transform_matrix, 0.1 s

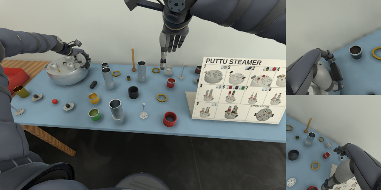R 508 36 308, 0 0 -100, 100 0 0, 96, tips 15 -12 123, 21 106 124, 4 106 125, -13 107 122, -28 104 102. L 668 541 89, 6 -17 -98, -97 -24 -2, 67, tips 16 -3 124, 24 -86 125, 7 -85 125, -10 -42 57, -21 -40 52. Base. Head 14 49. Camera 126 20 530, 64 16 -75, 25 -97 0
right matrix: 0.000 1.000 0.000 0.508 1.000 0.000 0.000 0.036 0.000 0.000 -1.000 0.308; gripper: 0.096; thumb: 0.015 -0.012 0.123; index: 0.021 0.106 0.124; middle: 0.004 0.106 0.125; ring: -0.013 0.107 0.122; little: -0.028 0.104 0.102
left matrix: 0.233 -0.971 0.057 0.668 -0.956 -0.240 -0.168 0.541 0.177 -0.016 -0.984 0.089; gripper: 0.067; thumb: 0.016 -0.003 0.124; index: 0.024 -0.086 0.125; middle: 0.007 -0.085 0.125; ring: -0.010 -0.042 0.057; little: -0.021 -0.040 0.052
base: 0.000 0.000 0.000
head: 0.250 0.853

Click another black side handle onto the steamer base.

left matrix: 0.233 -0.971 0.058 0.668 -0.956 -0.240 -0.168 0.541 0.177 -0.016 -0.984 0.089; gripper: 0.069; thumb: 0.015 -0.004 0.124; index: 0.024 -0.089 0.125; middle: 0.006 -0.088 0.125; ring: -0.010 -0.040 0.061; little: -0.021 -0.040 0.055
